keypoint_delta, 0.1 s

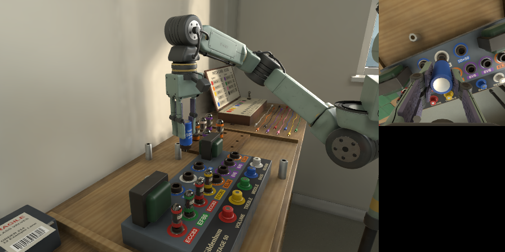R -13 213 604, 0 100 0, 78 0 63, 32. Base. Camera 432, 0 32 95, 100 1 0

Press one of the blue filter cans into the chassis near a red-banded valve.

R483516456523500520473500480 B500500500
